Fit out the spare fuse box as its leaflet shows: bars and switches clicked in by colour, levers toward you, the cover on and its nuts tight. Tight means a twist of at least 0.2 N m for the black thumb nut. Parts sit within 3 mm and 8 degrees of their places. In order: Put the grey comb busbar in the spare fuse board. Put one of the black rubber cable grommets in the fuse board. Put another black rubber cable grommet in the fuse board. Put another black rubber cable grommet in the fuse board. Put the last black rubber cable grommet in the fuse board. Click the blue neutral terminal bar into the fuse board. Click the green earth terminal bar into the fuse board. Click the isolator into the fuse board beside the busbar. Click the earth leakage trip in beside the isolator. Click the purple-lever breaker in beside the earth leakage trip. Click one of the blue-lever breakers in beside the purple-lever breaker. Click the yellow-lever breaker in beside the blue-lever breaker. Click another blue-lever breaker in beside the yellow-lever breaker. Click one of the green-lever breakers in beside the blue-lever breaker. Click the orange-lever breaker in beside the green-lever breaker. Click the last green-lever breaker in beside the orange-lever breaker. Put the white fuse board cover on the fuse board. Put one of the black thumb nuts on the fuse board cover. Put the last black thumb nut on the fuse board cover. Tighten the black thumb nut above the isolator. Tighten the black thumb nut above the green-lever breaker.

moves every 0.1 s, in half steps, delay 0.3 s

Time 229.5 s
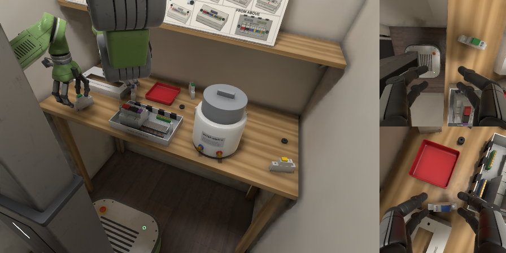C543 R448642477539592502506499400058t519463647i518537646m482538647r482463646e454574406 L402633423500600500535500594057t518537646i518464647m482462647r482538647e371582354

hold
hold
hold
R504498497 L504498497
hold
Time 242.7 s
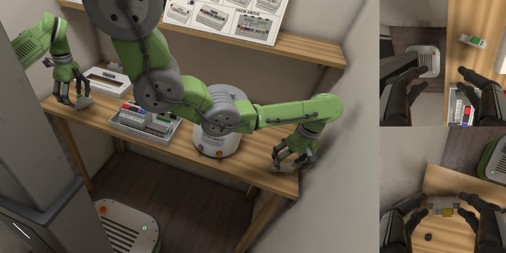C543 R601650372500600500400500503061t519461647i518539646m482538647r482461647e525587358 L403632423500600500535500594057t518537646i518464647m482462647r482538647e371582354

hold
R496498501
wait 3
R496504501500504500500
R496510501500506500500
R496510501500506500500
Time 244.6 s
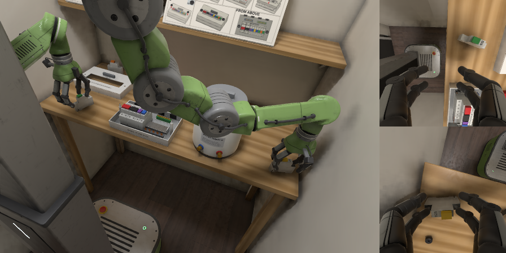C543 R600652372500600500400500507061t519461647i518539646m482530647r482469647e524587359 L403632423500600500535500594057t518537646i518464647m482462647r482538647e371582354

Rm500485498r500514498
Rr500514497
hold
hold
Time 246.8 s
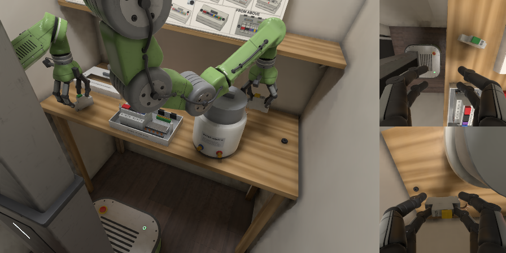C543 R571618427517598505413513547061t519461647i518539646m482528649r482472649e507586377 L403632423500600500535500594057t518537646i518464647m482462647r482538647e371582354

R381490533489450491500
R377496519485444492500
R376502505481438497500
R378506493480434501500
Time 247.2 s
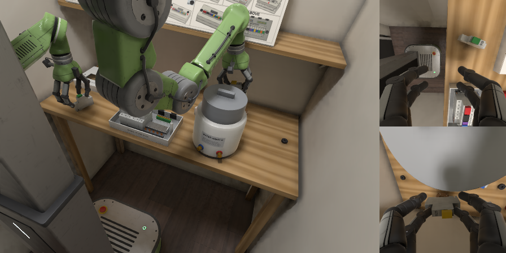C543 R549614437523597506405521523061t519461647i518539646m482528649r482472649e495587377 L403632423500600500535500594057t518537646i518464647m482462647r482538647e370582354

R380512480481434507500e457484454 Le500502500
R383516470483434510500
R385520460484434516500
R390522453486434518500
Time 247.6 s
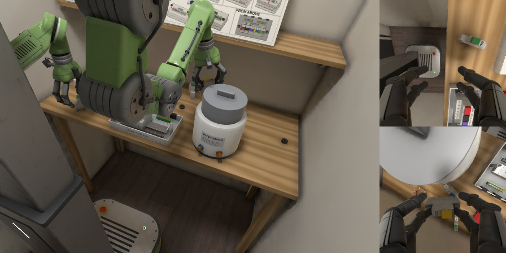C543 R523615437522597504405523477061t519461647i518539646m482528649r482472649e484586369 L402632423500600500535500594057t518537646i518464647m482462647r482538647e371582354

R396522450489436522500
R404522451491442521500
R423518458492454517500
R445512469496466513500
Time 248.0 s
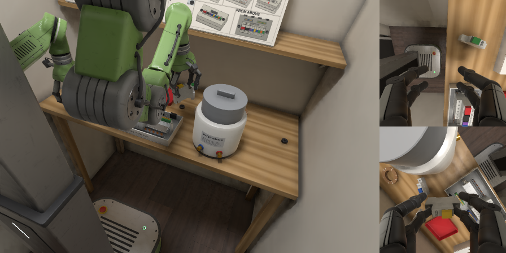C543 R500620428510599502424509435061t519461647i518539646m482528649r482472649e479584357 L402632423500600500535500594057t518537646i518464647m482462647r482538647e371582354

R471506484497482508500
hold
hold
R500500500500500502500
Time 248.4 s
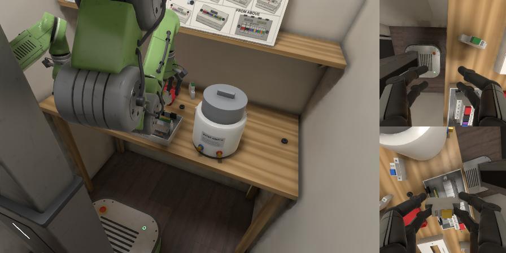C543 R488622422501600500442501418061t519461647i518539646m482528649r482472649e477584349 L402632423500600500535500594057t518537646i518464647m482462647r482538647e371582354

R500500498
hold
hold
B500492500
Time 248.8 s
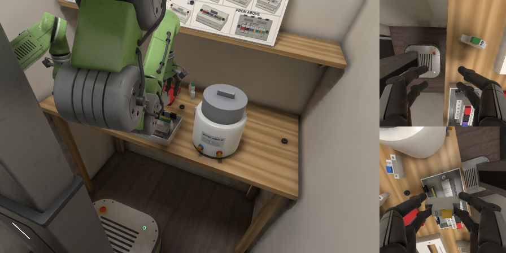C543 R488622422500600500443500418061t519461647i518539646m482528649r482472649e477584349 L402632423500600500535500594057t518537646i518464647m482462647r482538647e371582354

B500479500
B500469500
B500470500
B500482500
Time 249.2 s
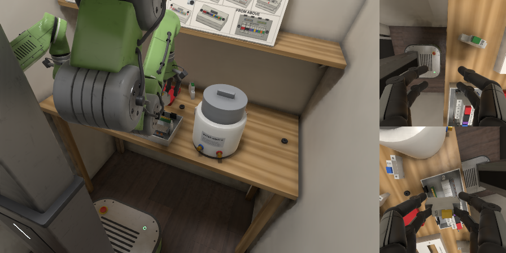C543 R489622421501600500443500418061t519461647i518539646m482528649r482472649e480584348 L404633422501600499535500594057t518537646i518464647m482462647r482538647e374582353

hold
hold
hold
hold
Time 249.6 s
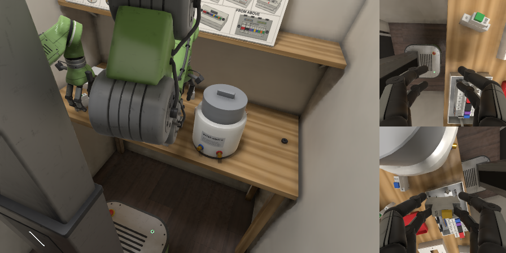C543 R501623417499600501443500418061t519461647i518539646m482528649r482472649e488584345 L416632418499600500535500594057t518537646i518464647m482462647r482538647e382582350

hold
hold
hold
hold
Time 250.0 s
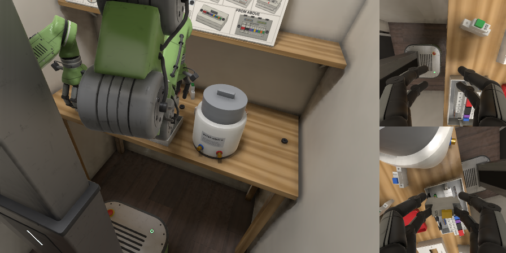C543 R497622418501600500443500418061t519461647i518539646m482528649r482472649e488584346 L412633419501600499535500594057t518537646i518464647m482462647r482538647e381582350

hold
hold
R480514501500490498500
R464530501500482498500e499510492
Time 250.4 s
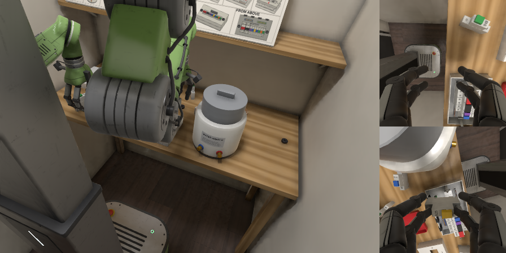C543 R499623418500600500443500418061t519461647i518539646m482528649r482472649e488584345 L414632419500600500535500594057t518537646i518464647m482462647r482538647e381582350

R444546504500472498500e501512494
R433550509500470498500
R429544514500476500500
R435534515501484504500
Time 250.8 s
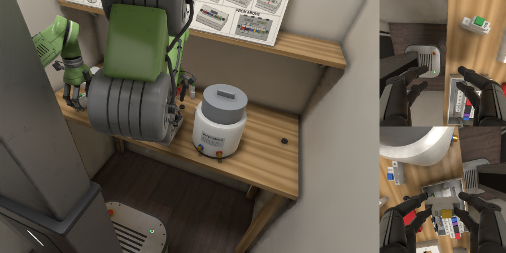C543 R492628418502600499452500412061t519461647i518539646m482528649r482472649e488586344 L413632419500600500535500594057t518537646i518464647m482462647r482538647e381582350

R451530513503490506500
R469528508
R484526504
R494522501
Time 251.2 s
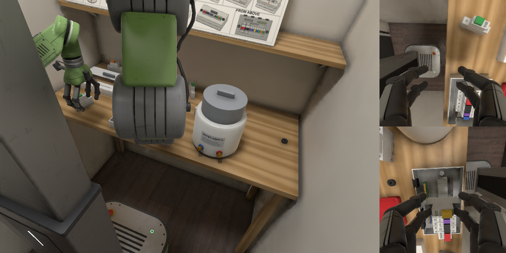C543 R479636421501600500465500406061t519461647i518539646m482528649r482472649e488590347 L413632419500600500535500594057t518537646i518464647m482462647r482538647e381583350

R500518500
R500514500
R500508500
R500504498
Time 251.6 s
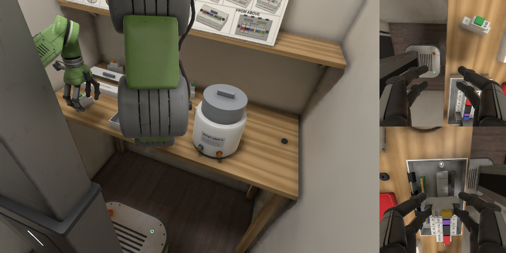C543 R477642422500600500465500406061t519461647i518539646m482528649r482472649e488592347 L413632419500600500535500594057t518537646i518464647m482462647r482538647e381583350

hold
hold
hold
hold
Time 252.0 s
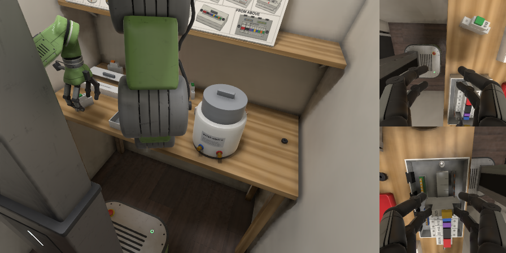C543 R477643422500600500465500406061t519461647i518539646m482528649r482472649e488593347 L413632419500600500535500594057t518537646i518464647m482462647r482538647e381583350

hold
R504500497
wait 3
R496504503
R492508503498498500500
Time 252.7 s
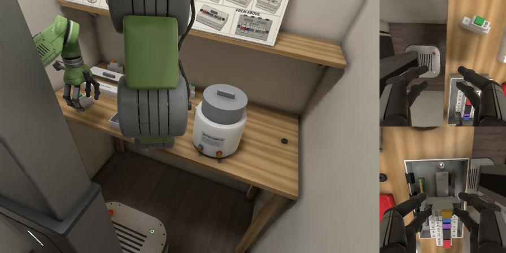C543 R477643422500600500465500406061t519461647i518539646m482528649r482472649e488593346 L413632419500600500535500594057t518537646i518464647m482462647r482538647e381583350

R492510503
R496510501
R498510500
R500510498
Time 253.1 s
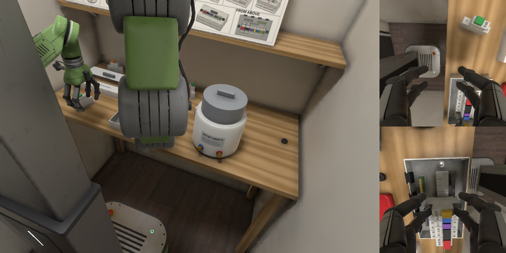C543 R476644422500600499466499406061t519461647i518539646m482528649r482472649e488593347 L413632419500600500535500594057t518537646i518464647m482462647r482538647e381583350

R500510498
R502510500
R502512500
R502516498
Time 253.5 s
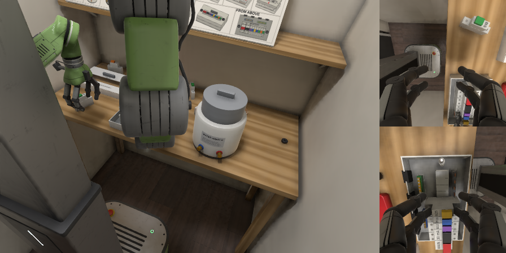C543 R476647422500600499466499406061t519461647i518539646m482528649r482472649e488594347 L413632419500600500535500594057t518537646i518464647m482462647r482538647e381583350

R502520498500500500500
R502522498
R504520497
hold
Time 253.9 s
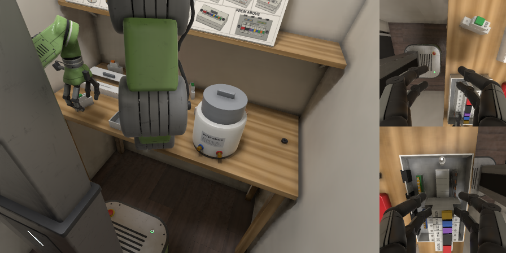C543 R476648422499600500466500406061t519461647i518539646m482528649r482472649e488595347 L413632419500600500535500594057t518537646i518464647m482462647r482538647e381583350

R504512497
R504504497
R504500497
R502496498
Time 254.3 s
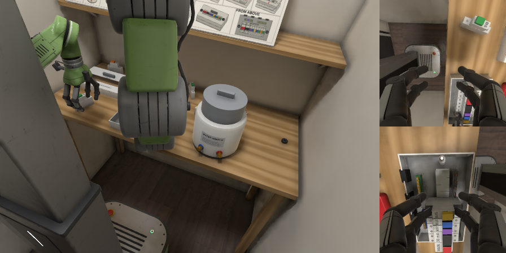C543 R476648423498600501466500406061t519461647i518539646m482528649r482472648e488595347 L413632418500600500535500594057t518537646i518464647m482462647r482538647e381583350

R502496498
hold
hold
hold
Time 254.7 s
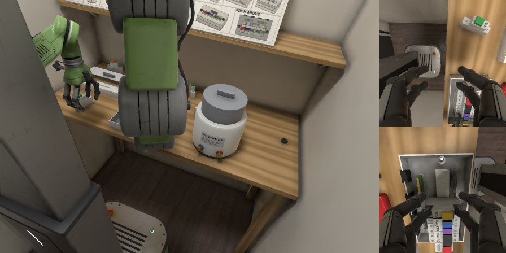C543 R476648423499600500466500406061t519461647i518539646m482528649r482472649e488594347 L413632419500600500535500594057t518537646i518464647m482462647r482538647e381583350

R500490498
R500480498
R502478498
R500482500
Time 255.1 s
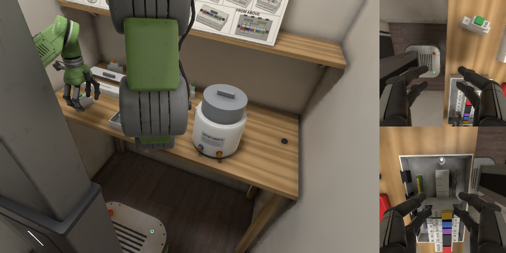C543 R476647422499600500466500406061t519461647i518539646m482528649r482472649e488594347 L413632419500600500535500594057t518537646i518464647m482462647r482538647e381583350

R500488500
R500492500
hold
hold
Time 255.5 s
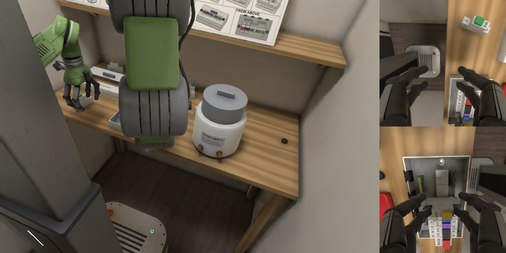C543 R476644422499600500466500406061t519461647i518539646m482528649r482472649e488593347 L413632419500600500535500594057t518537646i518464647m482462647r482538647e381583350

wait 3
R500506498500502500500
R500514498
R500516500500502500500
R500512500500502500500
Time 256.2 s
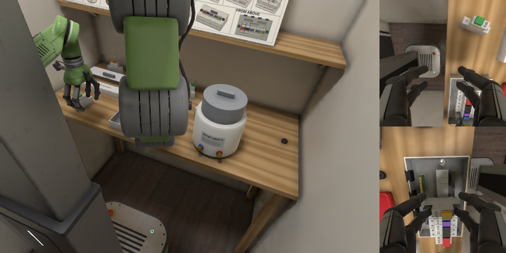C543 R476643422500600500466500406061t519461647i518539646m482528649r482472649e488593347 L413632419500600500535500594057t518537646i518464647m482462647r482538647e381583350

R500510500
R500510498
R500510498
R500510498
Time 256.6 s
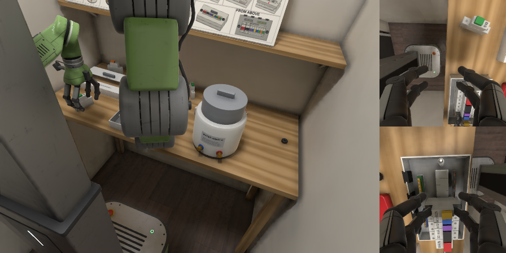C543 R476646422500600499464499407061t519461647i518539646m482528649r482472649e488594347 L413632419500600500535500594057t518537646i518464647m482462647r482538647e381583350

R500512498
R502516498
R502520498
R504524497
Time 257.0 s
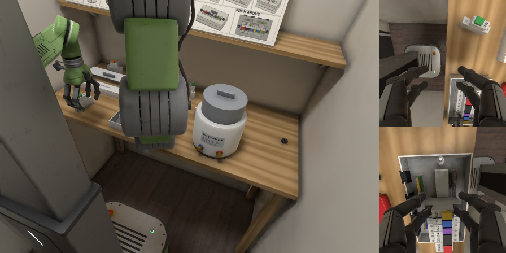C543 R476648422499600500464500407061t519461647i518539646m482528649r482472649e488595347 L413632419500600500535500594057t518537646i518464647m482462647r482538647e381583350

R504524497
hold
R502516498
R501510496
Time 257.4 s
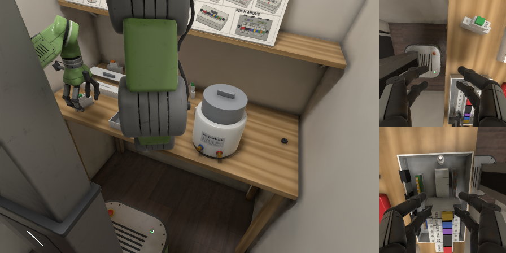C543 R475648423498600501464500407061t519461647i518539646m482528648r482472648e488595347 L413632418500600500535500594057t518537646i518464647m482462647r482538647e381583350

R502504498
R502500498
hold
hold
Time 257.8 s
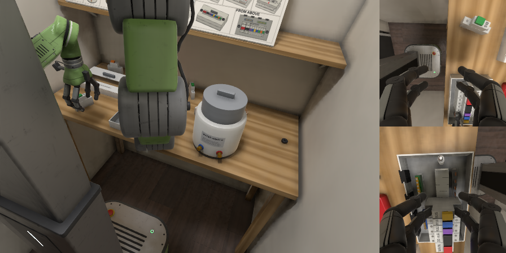C543 R475648422498600500464500407061t519461647i518539646m482528649r482472648e488595347 L413632419500600500535500594057t518537646i518464647m482462647r482538647e381583350

R502502498
hold
Rm500509500r500491500
Rm500515500r500485500
Rm500516500r500484500
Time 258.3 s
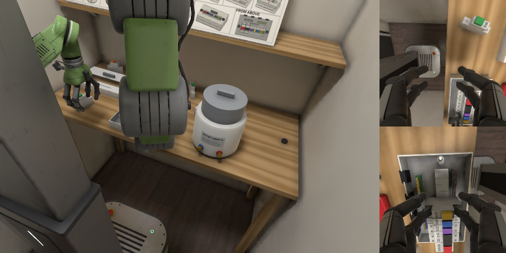C543 R475648422499600500464500407061t519461647i518539646m482528649r482472649e488595347 L413632419500600500535500594057t518537646i518464647m482462647r482538647e381583350

Rm500516499r500486499
Rm500512498
Rm500500499r500502499
Rm500493499r500507499
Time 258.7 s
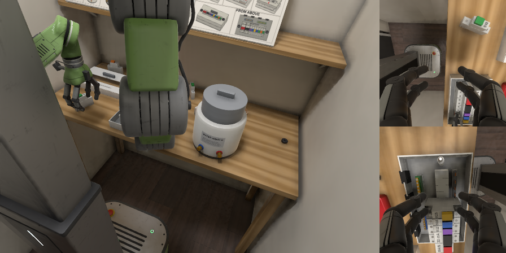C543 R476648422499600500464499407061t519461647i518539646m482543649r482457649e488595347 L413632419500600500535500594057t518537646i518464647m482462647r482538647e381583350

Rm500491499r500508499
hold
Rm500497499
hold
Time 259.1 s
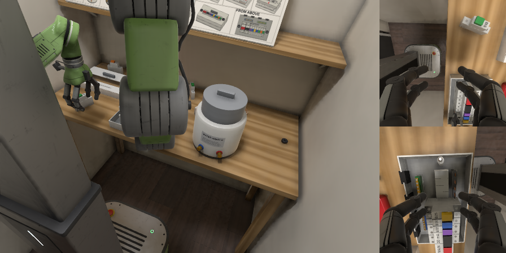C543 R476648422500600500464499407061t519461647i518539646m482541648r482460647e488595347 L413632419500600500535500594057t518537646i518464647m482462647r482538647e381583350

hold
R500486498t500502500i500496500m500497500r500504499 L523500509500508500500e497514523
R502472498t500508499i500488499m500489499r500512498 L551502519502520498500e499528549
R505456489500504500500t500503500i500495500m500495500r500505500 L581504531504530497500e506532572
R511450474498508500500t500499500i500502500m500502500r500497500 L600506538504538497500e522532584
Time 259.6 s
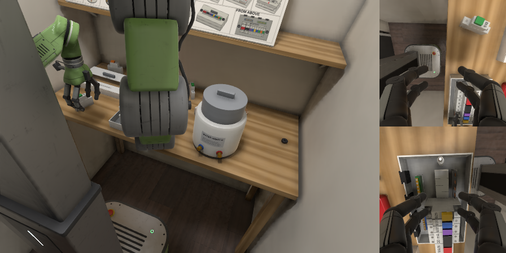C543 R476647422500600500464499407061t519462647i518538646m482538647r482463647e488594347 L415632419500600500536500593057t518537646i518464647m482462647r482538647e381583352

R523452446498514500500 L613506543503544495500e539526589
R535466416500520498500r500495500 L615506544503546495500e552520584
R542478399500524498500 L617504544505546495500e561514578
R544488393498524498500 L617504542507546495500e569510573
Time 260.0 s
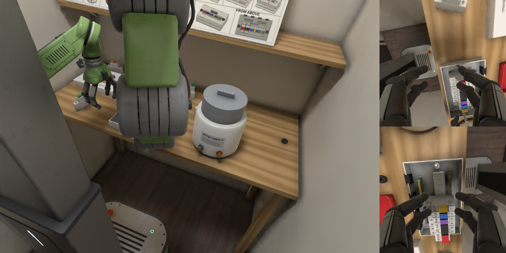C543 R478638417499600500459499409055t519464646i518535646m482535647r482465646e488591342 L434634427501600502559498581057t518537646i518464647m482462647r482538647e385590368

R543492391498524500500e491486394 L617504542507548495500e572500567
R544494393498524500500 L617506544508550497500
R542494399498522498500 L615506542508550497500
R539494406498518498500 L615506542508552497500
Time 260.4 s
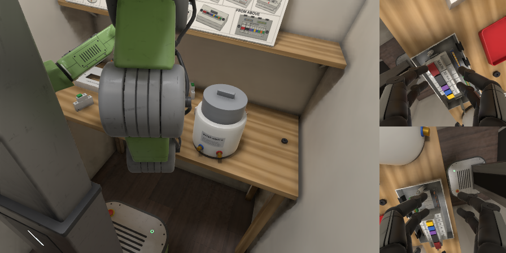C543 R487634396500600500445500417058t519463646i518537646m482537647r482463646e489587321 L458635436504600504582494557057t518537646i518464647m482462647r482538647e400591384

R530496425500514498500 L617506540508554497500
R519498447500510500500 L618508538510556497500
R510500472 L618510532512558496500
R505500489498502498500 L619512526512562496500
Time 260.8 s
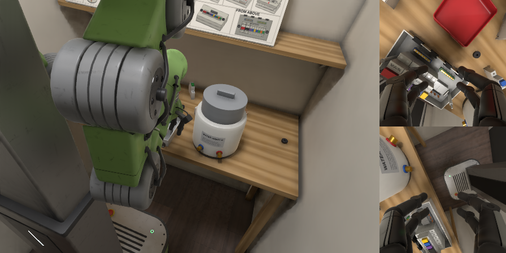C543 R495633377500600501434500425058t519463646i518537646m482537647r482463646e478581303 L483637444506600506597493523057t518537646i518464647m482462647r482538647e418588396

Re505538509 L620512518514564498500
L617514510514564500500
Re499536508 L601516502514558500500
Re499536510 L585518498512550500500
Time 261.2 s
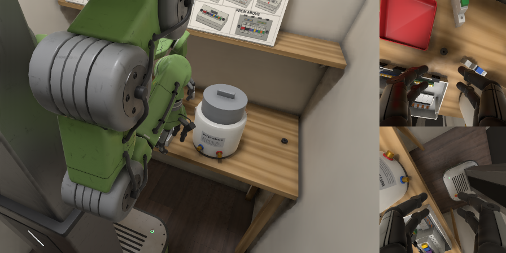C543 R496633374500600500432500426058t519463646i518537646m482537647r482463646e475581300 L508639450509599510598493479057t518537646i518464647m482462647r482538647e436582404

Re499536510 L564524495510540501500
Re499536510 L548526495508530499500
Re497536508 L528528498506518499500
Re497536508 L514526498504510497500
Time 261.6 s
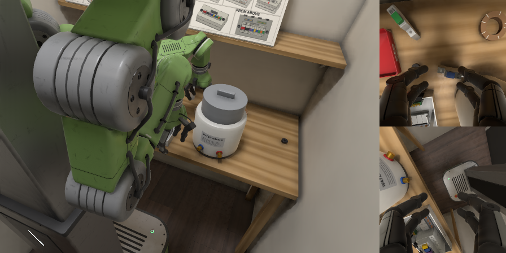C543 R496633374500600500432500427058t519463646i518537646m482537647r482463646e475581300 L525643450511598514585498448057t518537646i518464647m482462647r482538647e448576407

Re497536508 L504520499502506498500
Re497536508 L500510500
Re497536508 L500502500
Re497536508 L498500500
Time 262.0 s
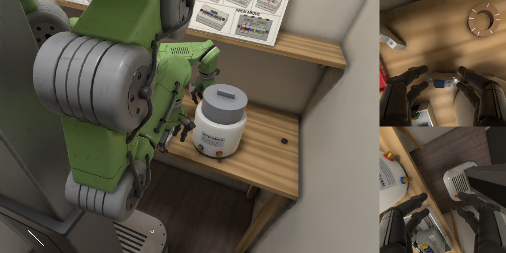C543 R496633374500600500432500426058t519463646i518537646m482537647r482463646e475581300 L531649449512598516578500437057t518537646i518464647m482462647r482538647e455572408

Re497536508
Re499536510
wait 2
R496500499
Re505536507 L496498501
R496498499
R496498501
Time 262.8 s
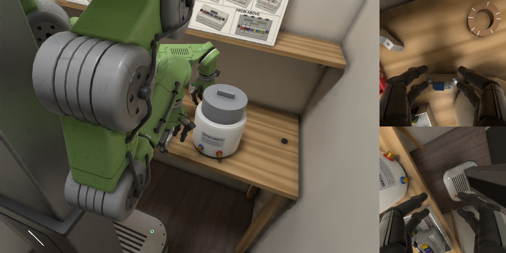C543 R496633374500600500432500427058t519463646i518537646m482537647r482463646e475581300 L531649450513598516578500437057t518537646i518464647m482462647r482538647e455572408

Re499536508
Re499538506
hold
hold
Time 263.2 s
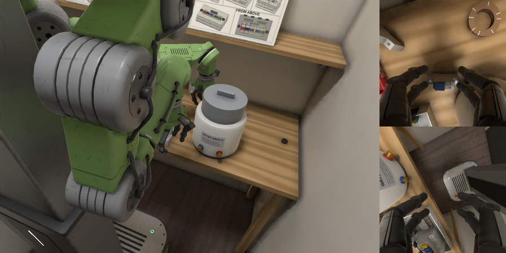C543 R496633374500600500432500427058t519463646i518537646m482537647r482463646e476581300 L531649450513598516578500437057t518537646i518464647m482462647r482538647e454572408

L500502498
L499508496
L499508496
L497506496
L498500498502500500500
hold
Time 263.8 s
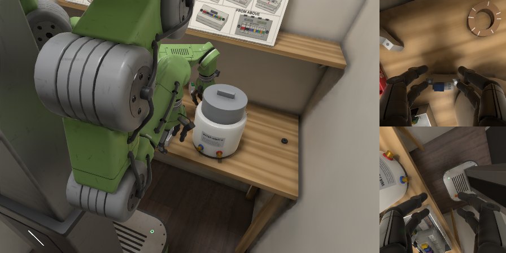C543 R496633374500600500432500427058t519463646i518537646m482537647r482463646e476581300 L531650449513598516578500437057t518537646i518464647m482462647r482538647e455572408

hold
hold
Lm500509500r500492500
Lm500514500r500487500
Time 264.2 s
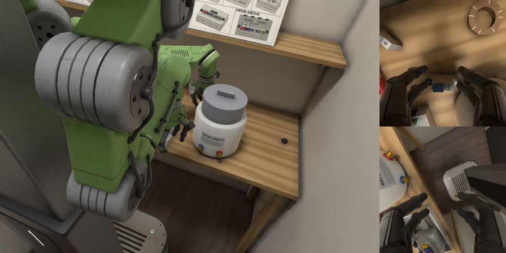C543 R496633374500600500432500427058t519463646i518537646m482537647r482463646e476581300 L531651449513598517578500437057t518537646i518464647m482462647r482538647e455572408

Lm500514500r500487500
Lm500513500r500487500
Lm500514499r500487499
Lm500515498r500486499
Lr500486498
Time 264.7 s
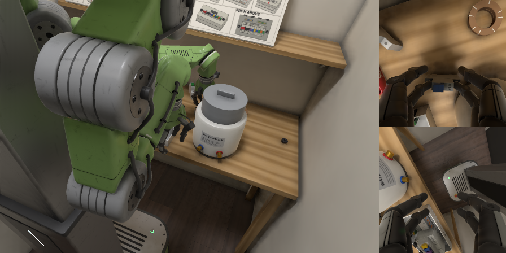C543 R496633374500600500432500427058t519463646i518537646m482537647r482463646e476581300 L531651449513598517578500437057t518537646i518464647m482472648r482529647e455572408

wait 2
L498486500
L494472499500498500500
L488458500498488498500
L477454497494476499500
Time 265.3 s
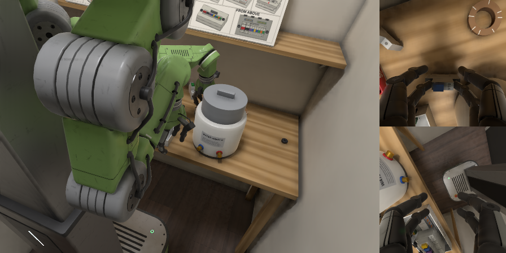C543 R496633374500600500432500427058t519463646i518537646m482537647r482463646e476581300 L531651449513598517578500437057t518537646i518464647m482472649r482528649e455572408

R496498499500500500500 L463456495492460499500
L449464493490444499500
R498500498 L433472485488426500500
L424476478488416502500
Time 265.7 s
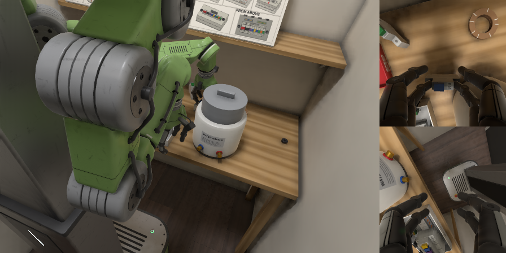C543 R496633374500600500432500427058t519463646i518537646m482537647r482463646e476581300 L528643449512598515584498447057t518537646i518464647m482473649r482529649e451574406

L419482467490412503500
L417486457493410505500
L414490445495408507500
L411492442497408508500
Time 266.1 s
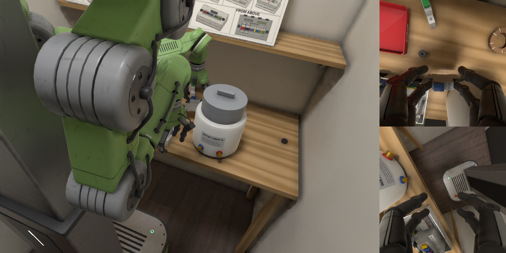C543 R496633374500600500432500427058t519463646i518537646m482537647r482463646e475581300 L515637446505599512600495496057t518537646i518464647m482473649r482529649e441580403

L407496440499410510500
L403498441502414512500
L408502448504426512500
L419504459506440511500
